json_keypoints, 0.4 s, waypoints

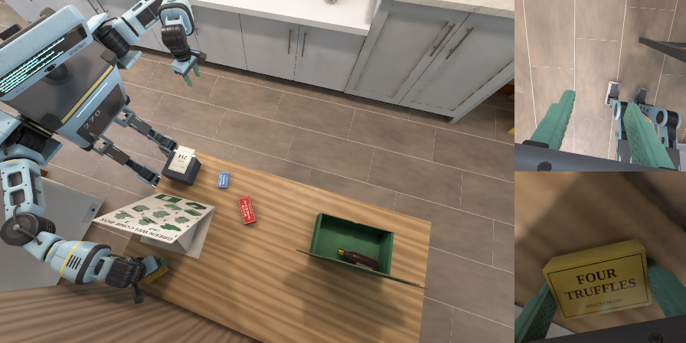R 634 -436 818, 0 -1 -100, -50 -87 1, 83. L 389 307 973, 0 -1 -100, -1 -100 1, 50. Base. Camera 1026 -183 1771, -22 28 -94, 88 47 -7
{"right": {"points": [634.1, -435.8, 938.0, 659.1, -391.7, 817.6, 608.1, -481.0, 818.3]}, "left": {"points": [388.4, 307.8, 1093.4, 388.6, 271.3, 973.8, 389.2, 341.8, 973.1]}, "base": [0.0, 0.0, 0.000]}

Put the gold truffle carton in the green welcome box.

{"right": {"points": [614.7, -431.8, 979.2, 636.0, -391.4, 858.8, 592.3, -473.5, 859.5]}, "base": [0.0, 0.1, 0.000]}
